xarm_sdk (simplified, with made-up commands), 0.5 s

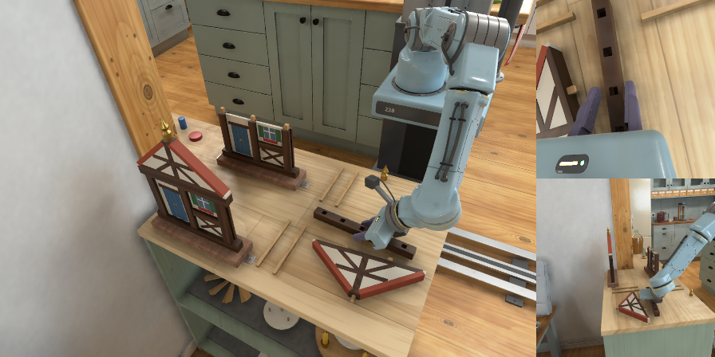R 641 49 21, -4 -69 -72, -100 6 0, 36. Base. Camera 1226 211 716, -60 -44 -67, -52 85 -9
arm.set_servo_cartesian([640.6, 49.4, 21.0, -179.9, -43.8, -93.5])
arm.set_gripper_position(422)
base.move(0.0, 0.0, 0.0)

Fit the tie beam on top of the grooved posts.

arm.set_servo_cartesian([641.2, 46.9, 15.4, -179.8, -43.8, -93.5])
arm.set_gripper_position(0)
